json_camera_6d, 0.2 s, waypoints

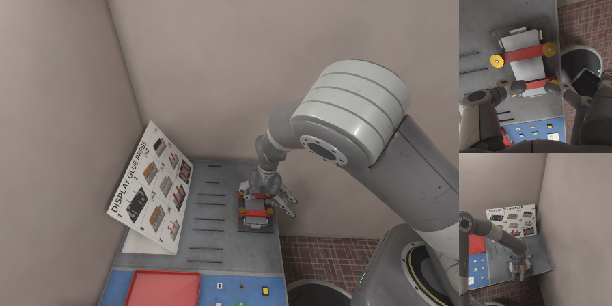R 118 182 856, -2 72 70, 96 22 -19, 32, tips 0 -29 158, 30 123 159, 0 26 160, -30 123 158. Base. Camera 810, 3 -72 -70
{"arm": {"position": [0.118, 0.182, 0.856], "rotation": [0.288, -0.665, 0.689, 0.957, 0.216, -0.191], "gripper": 0.032, "thumb": [0.000, -0.029, 0.158], "index": [0.030, 0.123, 0.159], "middle": [0.000, 0.026, 0.160], "ring": [-0.030, 0.123, 0.158]}, "base": [0.000, 0.000, 0.000]}

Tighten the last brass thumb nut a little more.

{"arm": {"position": [0.108, 0.175, 0.861], "rotation": [-0.127, -0.697, 0.705, 0.992, -0.074, 0.106], "gripper": 0.032, "thumb": [0.000, -0.028, 0.157], "index": [0.030, 0.124, 0.157], "middle": [0.000, 0.026, 0.160], "ring": [-0.030, 0.125, 0.157]}, "base": [0.000, 0.000, 0.000]}
